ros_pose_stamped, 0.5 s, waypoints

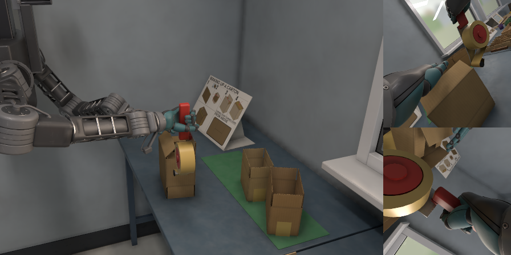R 609 -408 1174, 91 -40 -8, 40 92 -1, 0, tips 33 67 102, 18 38 74, 5 35 69, -9 31 67. L 508 -143 998, 33 -18 -93, -81 45 -38, 29, tips 55 -104 75, 26 -142 98, 4 -153 102, -18 -145 98. Base. Camera 226 -1429 1652, 29 86 -41, 95 -32 1
right_pose: {position: {x: 0.6093, y: -0.4084, z: 1.1743}, orientation: {x: 0.146, y: 0.721, z: -0.144, w: 0.662}}
right_gripper: {position: 0.0000}
right_thumb: {thumb_x: 0.0332, thumb_y: 0.0671, thumb_z: 0.1021}
right_index: {index_x: 0.0180, index_y: 0.0377, index_z: 0.0744}
right_middle: {middle_x: 0.0052, middle_y: 0.0349, middle_z: 0.0688}
right_ring: {ring_x: -0.0089, ring_y: 0.0311, ring_z: 0.0673}
left_pose: {position: {x: 0.5080, y: -0.1426, z: 0.9979}, orientation: {x: -0.499, y: 0.845, z: -0.166, w: 0.098}}
left_gripper: {position: 0.0288}
left_thumb: {thumb_x: 0.0552, thumb_y: -0.1039, thumb_z: 0.0747}
left_index: {index_x: 0.0264, index_y: -0.1420, index_z: 0.0983}
left_middle: {middle_x: 0.0041, middle_y: -0.1534, middle_z: 0.1020}
left_ring: {ring_x: -0.0176, ring_y: -0.1449, ring_z: 0.0977}
base: {forward: 0.0000, left: 0.0000, turn_left: 0.000}

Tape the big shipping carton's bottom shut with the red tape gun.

right_pose: {position: {x: 0.6097, y: -0.4089, z: 1.1745}, orientation: {x: 0.146, y: 0.723, z: -0.143, w: 0.660}}
right_thumb: {thumb_x: 0.0295, thumb_y: 0.0727, thumb_z: 0.0985}
right_index: {index_x: 0.0173, index_y: 0.0370, index_z: 0.0670}
right_middle: {middle_x: 0.0053, middle_y: 0.0365, middle_z: 0.0668}
right_ring: {ring_x: -0.0082, ring_y: 0.0304, ring_z: 0.0641}
left_pose: {position: {x: 0.5667, y: -0.1505, z: 0.9913}, orientation: {x: -0.497, y: 0.843, z: -0.177, w: 0.104}}
left_gripper: {position: 0.0294}
left_thumb: {thumb_x: 0.0554, thumb_y: -0.1043, thumb_z: 0.0750}
left_index: {index_x: 0.0263, index_y: -0.1433, index_z: 0.0966}
left_middle: {middle_x: 0.0041, middle_y: -0.1528, middle_z: 0.1026}
left_ring: {ring_x: -0.0176, ring_y: -0.1446, ring_z: 0.0975}
